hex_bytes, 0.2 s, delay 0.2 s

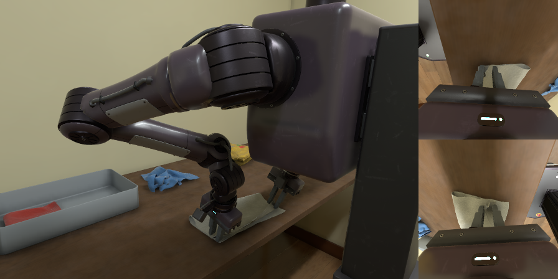R 236 448 879, -33 94 12, 67 32 -67, 18. L 28 447 682, -9 94 33, -67 -31 68, 18. Base. Camera 1271, 0 25 97, 100 -2 0

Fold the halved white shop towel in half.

7FE82976478D7F2816C967FB7D475786380A803CAD800800800
